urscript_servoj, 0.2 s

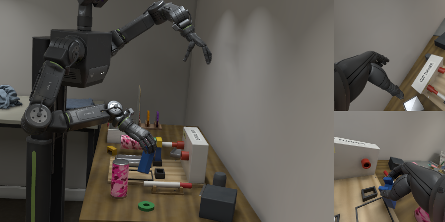R joints -3 45 -34 131 -11 -65 91, 438 -186 135, 37 29 -88, 87 -45 21, 34, tips 13 16 104, 17 63 105, 4 63 106, -11 60 102, -23 57 92. L joints 132 24 -113 97 92 -69 71, 549 52 475, 0 0 -100, -100 0 0, 81, tips 13 10 103, 18 -89 104, 3 -90 105, -11 -90 102, -24 -88 86. Torso joints 840. Base. Camera 844 -1643 624, -23 95 -22, 96 25 9
servoj([-0.0500, 0.7888, -0.5863, 2.2835, -0.1908, -1.1402, 1.5817]) # right
rq_move(148) # right
set_thumb([0.013, 0.016, 0.104]) # right
set_index([0.017, 0.063, 0.105]) # right
set_middle([0.004, 0.063, 0.106]) # right
set_ring([-0.011, 0.060, 0.102]) # right
set_little([-0.023, 0.057, 0.092]) # right
servoj([2.3031, 0.4270, -1.9696, 1.6875, 1.6103, -1.2034, 1.2374]) # left
rq_move(0) # left
set_thumb([0.013, 0.010, 0.103]) # left
set_index([0.018, -0.089, 0.104]) # left
set_middle([0.003, -0.090, 0.105]) # left
set_ring([-0.011, -0.090, 0.102]) # left
set_little([-0.024, -0.088, 0.086]) # left
set_torso([0.840])
set_base([0.000, 0.000, 0.0000])

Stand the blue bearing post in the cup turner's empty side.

servoj([-0.0867, 0.6688, -0.5563, 2.2561, -0.3289, -1.1734, 1.7166]) # right
rq_move(195) # right
set_thumb([0.016, 0.053, 0.089]) # right
set_index([0.017, 0.040, 0.099]) # right
set_middle([0.003, 0.049, 0.102]) # right
set_ring([-0.010, 0.058, 0.102]) # right
servoj([2.3025, 0.4277, -1.9704, 1.6901, 1.6083, -1.2020, 1.2397]) # left
set_torso([0.841])
set_base([0.000, 0.000, 0.0001])
